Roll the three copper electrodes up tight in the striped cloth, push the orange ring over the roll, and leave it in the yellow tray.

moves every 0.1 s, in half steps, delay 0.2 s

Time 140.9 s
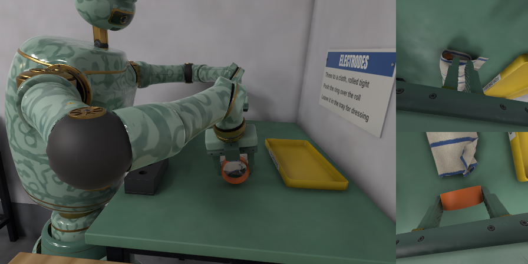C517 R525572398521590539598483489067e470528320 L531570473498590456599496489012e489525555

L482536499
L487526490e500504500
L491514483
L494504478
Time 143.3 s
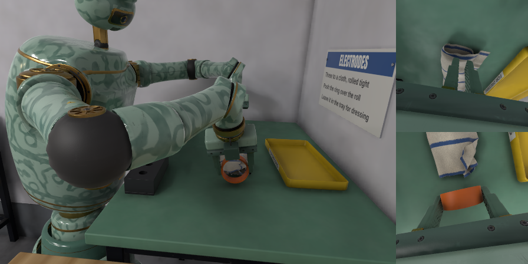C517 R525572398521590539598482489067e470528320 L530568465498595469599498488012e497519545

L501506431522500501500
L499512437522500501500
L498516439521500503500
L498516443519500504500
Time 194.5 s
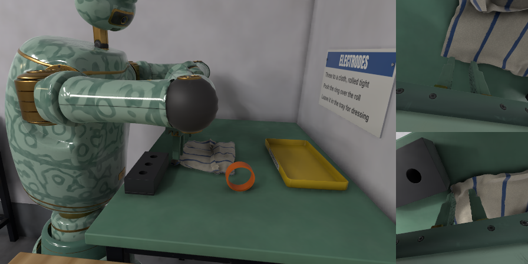C517 R487577427496600501522500598025e497522355 L490577470497600501478500402026e500523541

R500510500 L500512500
R498508499 L500508500
R498508499 L500508500
L500506500
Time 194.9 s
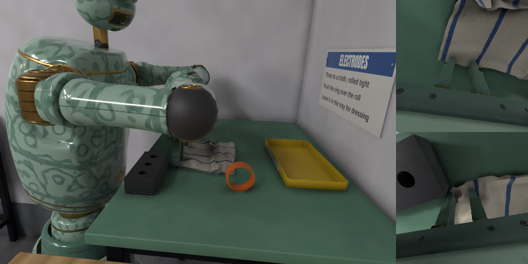C517 R487581427496600501521500598025e497525355 L490581470496600501478500402026e500526541

hold
hold
R499504502500502500496 L498506499500500500495
R501504503500502500490 L499506497500500500490
R500504504 L499506497
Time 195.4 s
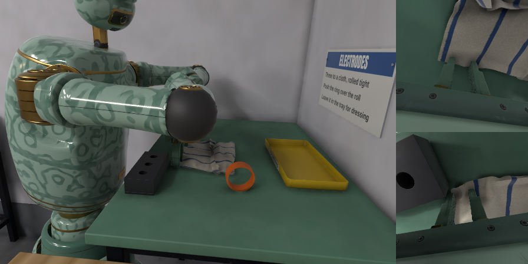C517 R487581427497600501522500598025e497525355 L490581470497600501478500402024e500526541

R500504504500500500495 L499506497500500500494
L498506496
R501504503500498500497 L498506496501500503497
hold
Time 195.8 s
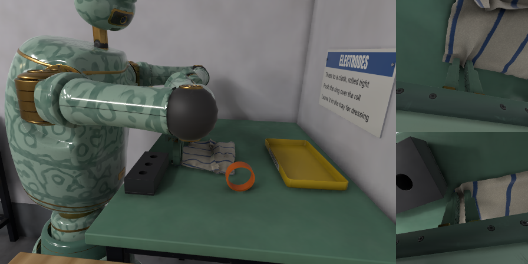C517 R487581428497600501523500597011e497525356 L490581469498600500478500402011e500526541

R500504504 L498506499
R501502505 L498506496
L498504496
R501500503
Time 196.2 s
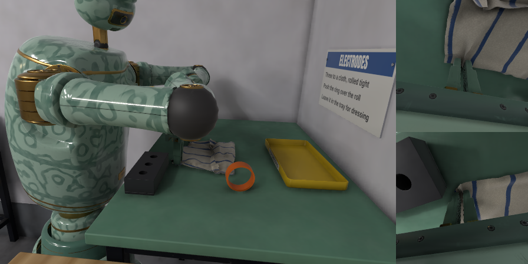C517 R487581429497600500522500598007e497525357 L490581469497600501478500402007e500526540

R502496501 L501498498500500500495
R510480499 L510478499
R521460496 L523458497
R532452493500498493500 L539452493498496492500
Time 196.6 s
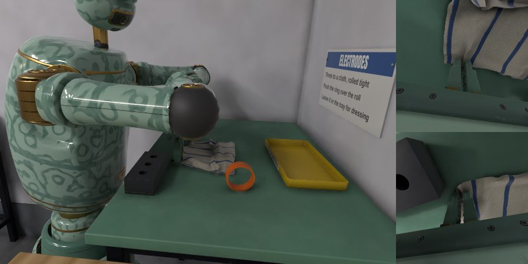C517 R488580429497600500522500598006e497523357 L490580468497600501478500402002e501525539

R541452489498494487500 L551452488496494486500
R546454488496490484500 L558452488496492484500
R546456488497490482500 L555456488498492483500
R529472494 L535474492500494488500
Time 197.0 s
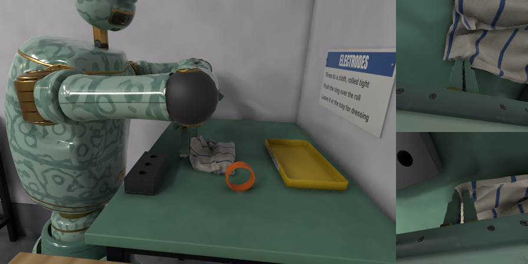C517 R496570427503600500519500598006e496515355 L500569466503600499481499402002e501517539

R508490498 L511492497
R500498500499500497500
hold
hold
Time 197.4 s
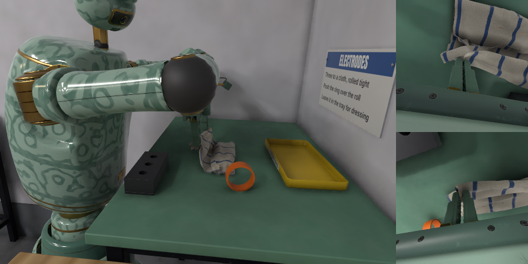C517 R501565426510600499515500599006e495513354 L506565465510599499485500401002e501515538

hold
hold
R498502499
L499500502
R500500500
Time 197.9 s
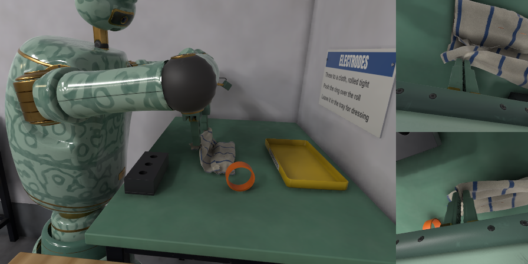C517 R501565426511599499515500599006e495513354 L506565465510599499485500401002e501515538

hold
hold
hold
R535502492500500493500 L537502492498500492500e505518496
R569504485497500485500 L574504485497500485500e510530487
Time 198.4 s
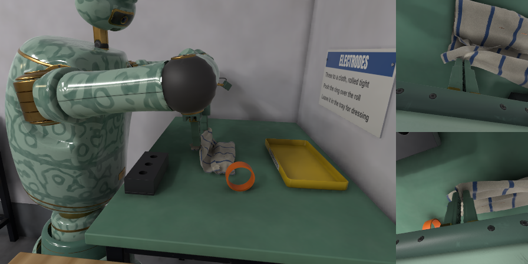C517 R501565426511599499515500599006e495513354 L506565465510599499485500401002e501515538

R577512482497500485500 L581510484498500483500
R569518485497500485500e501536494 L571516486498500483500
R556522487498500487500 L560524489498500487500
R547528490499500490500 L553528489497500489500
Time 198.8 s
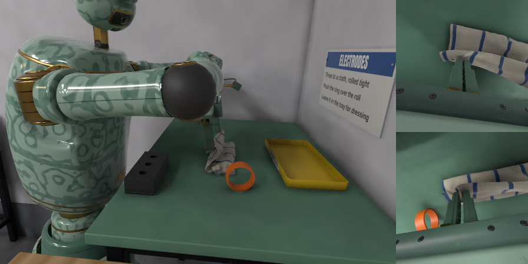C517 R515567423520598497515500599006e495519353 L521567462519598497485500401002e503522535

R539526493500500493500 L543526493
R529520494 L532520498
R515510497 L517510498
hold
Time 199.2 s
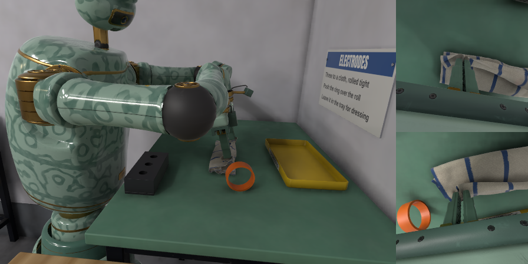C517 R525573421525597496515500599007e496525352 L531573460525597496485500401002e504528533

hold
R498500499
R498500499500500500506 L499500502500500500511
R499502497 L498502503
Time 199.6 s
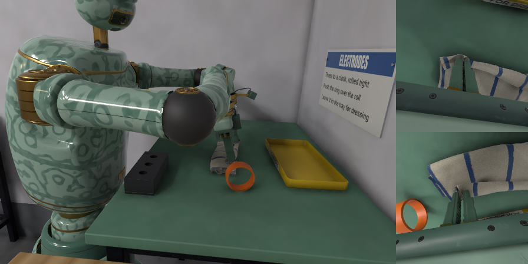C517 R526574421526597496515500599007e496526352 L533574460525597496485499401002e504529533

R499502495500500500513 L499502506501500498513
R497502494 L498502508
R500502493500500500503 L500502507500500500505
R513502494 L516506505
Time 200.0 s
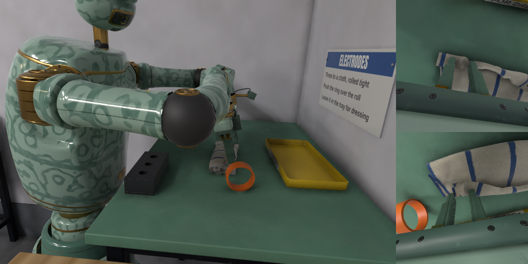C517 R526574420526597496515500599026e495526351 L533574461526596496485500401026e503529534

R529502494 L534508501
R538508494 L540510498
R538510494500500500504 L539504497500500500503
R533500496 L524472498
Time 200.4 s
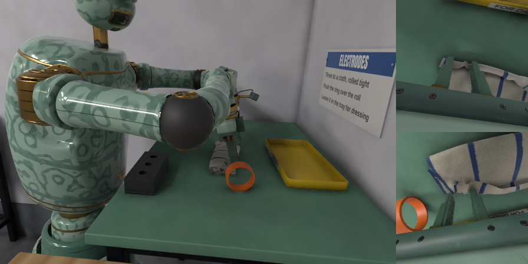C517 R529575418525597496515500599029e495527351 L537575462526597496485500401031e503531533

R525482496 L505440499
R513460498 L479434500
R497446501 L461446500
R477446503 L470470503
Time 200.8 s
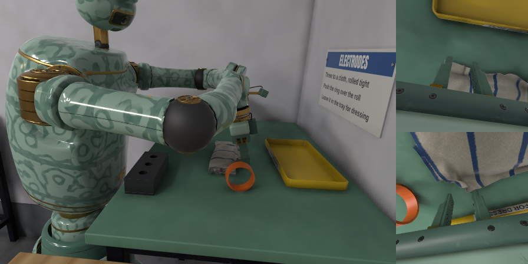C517 R537574417525597496515500599033e496527353 L542568461525597496484500401034e504525531

R462454506 L487490502
R473474503
hold
hold
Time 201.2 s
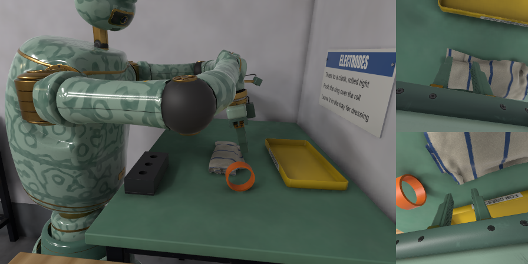C517 R532563418526597497515500599033e495519352 L537563462526597496485500401034e504522533

R497500501
hold
hold
L498498499
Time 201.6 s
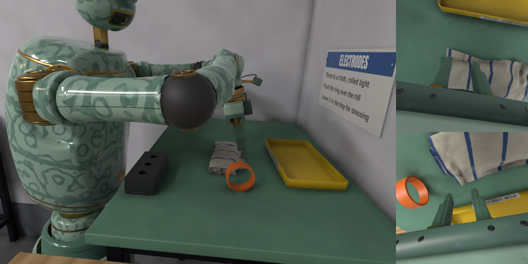C517 R531563418525597496515500599033e495519352 L537563462525597496485500401034e504522532

R499498502 L499496497
hold
hold
R498498499
hold
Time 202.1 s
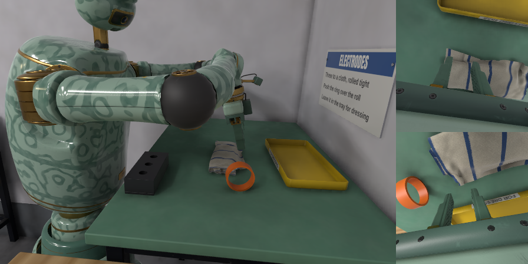C517 R531563418525597496515500599033e495519352 L537562461525597496485500401034e504522532

R494502503505524503495 L495502497497476505494
R487508511516564512500 L486508492488436516500
R482510515522592518493 L480512486482412522490
R481512517524600519500 L481512484481404524500
R483510518524602519494e498490499 L481512482480402526494
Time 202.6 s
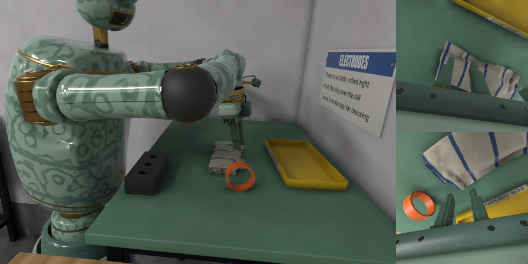C517 R529564420516599498555493583021e495515354 L535564460517599497526493404020e505518530

R483510518526602520500 L481512482480402526500
R483510518527600518494 L482510483481402524494
R483510520527600518500 L484510484481402524500
R484520523519578516500 L480520483484426519500
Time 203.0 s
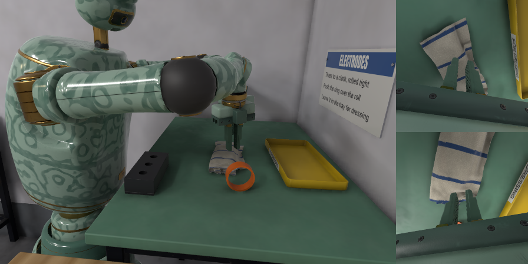C517 R525567424505599509598493518007e495513352 L531567456502599490586493450007e504514529

R483536529509536508500 L475536483492466509500
R482540527 L479540488
R490528513 L487528495
R494516503 L494514499
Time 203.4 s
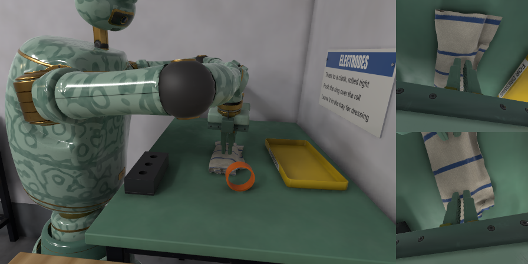C517 R522574430503598517598500482007e495516353 L526574452497598483599500483007e504517530

R495506501 L495504501
R490500501 L489500503
R477500503 L479500504
R470500503 L472500505
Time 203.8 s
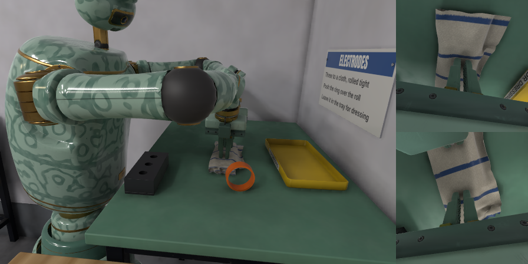C517 R521576430503598517598500482007e495517353 L525576452497598483598500482007e504518530

R469500505 L469500505
R469500505 L469500505
R469498505 L469500505
R469500505 L469500505
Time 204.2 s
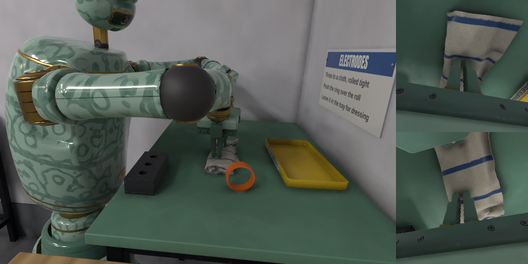C517 R514576431504598517598499482008e495516352 L518576453498598483598499482007e503517533

R471500506 L469500505
R479480504499500502533 L479482504500500500533
R495448501 L496450500
R503446499 L503446499
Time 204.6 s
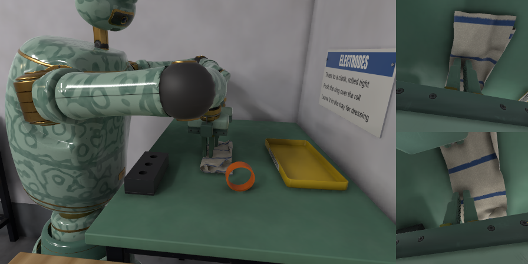C517 R508575432503598517598500482017e495514352 L513574454498598483598499483007e502516535

R501474498 L501474498
R500494500
L500500500
hold
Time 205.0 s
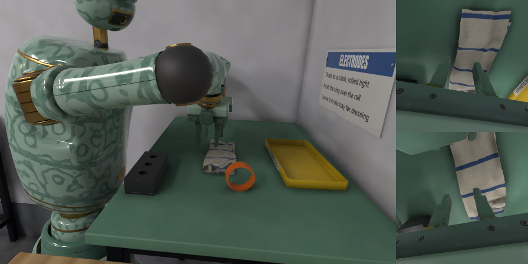C517 R509568432503599517598500482040e494509352 L513568454498598483598499482040e502511535

hold
hold
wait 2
R505510499501500498484 L504510498500500500484
R510522499501500498469 L508522493500500500469
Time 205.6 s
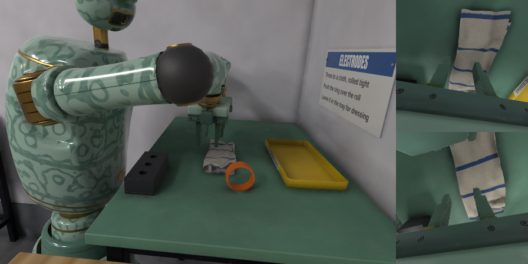C517 R509568432503599517598500482040e494509352 L513568454497598483598499482040e502511535

R511526497500500500500 L511526493
R511526497 L510526494
R508524498 L506524497500500500500
R505522499 L505520499
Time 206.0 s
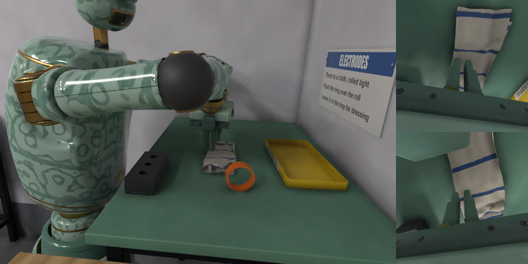C517 R511572432503598517598500482009e495513352 L515572453497599483598500482008e503515533

R504514500 L505512499
R505502499 L505502499
R513500498500500500497 L513500498500500500497
R523500497 L521500496
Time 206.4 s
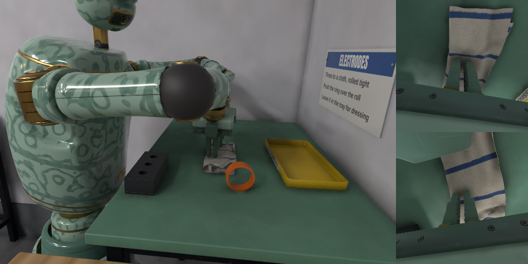C517 R513576432503598517598500482009e495516352 L517576453497598483598500482008e504517532

R526500494500500500508 L525500496
R526500494 L525500496500500500508
R525500496 L526500494
R525500496500500500497 L526500494
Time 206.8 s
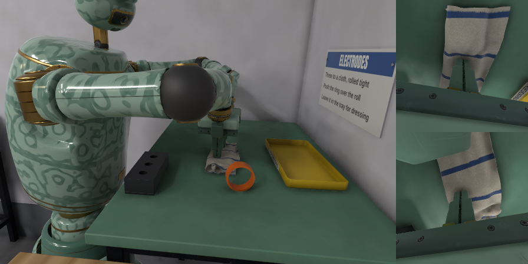C517 R518576431503598517598500482009e495517353 L522576452497598483598500482001e504518530

R526500494 L525500496501500498497
R524498495501500498516 L523498497500500500515
R507482500 L508482498
R492464502498500499522 L493464500498500499531
